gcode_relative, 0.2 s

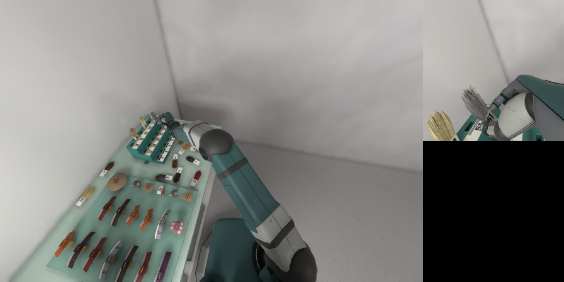R 571 656 140, 3 90 -43, 99 2 12, 10, tips 15 30 124, 16 63 125, 7 45 63. Base. Head 13 50. Camera 15 191 715, 63 15 -77, 23 -97 0

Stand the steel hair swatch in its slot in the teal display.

G91 G1 X1.4 Y39.2 Z4.9 A7.4 B3.9 C-0.3 S0.0
